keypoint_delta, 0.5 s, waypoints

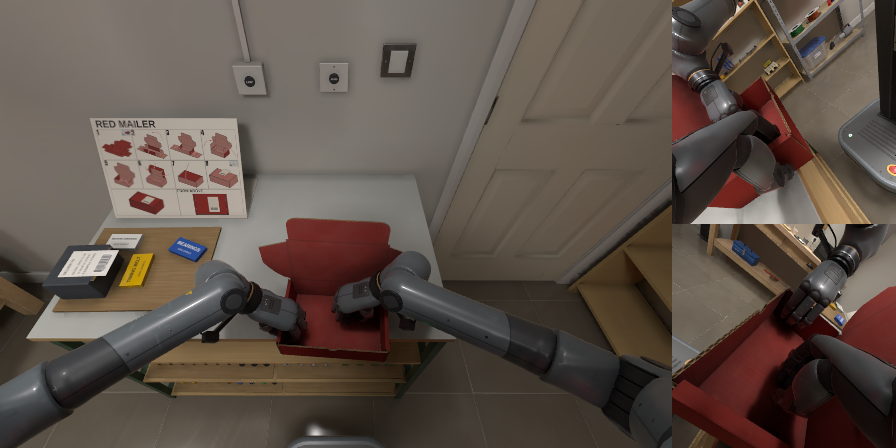R 40 699 290, 1 100 0, -100 1 6, 11, tips 17 33 123, 25 60 123, 6 60 123, -14 62 121. L -118 685 248, 0 100 -1, -100 0 7, 9, tips 16 -35 122, 25 -60 123, 6 -61 122, -14 -60 119. Base. Head 0 50. Camera 1517, 0 76 65, 100 0 0

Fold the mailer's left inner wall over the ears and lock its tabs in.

R501511498488501499509500498t501506499i500500500m500500500r500500500 L474498504557500495539492497t504476491i499514495m500507498r500501500 B500500500 E500500
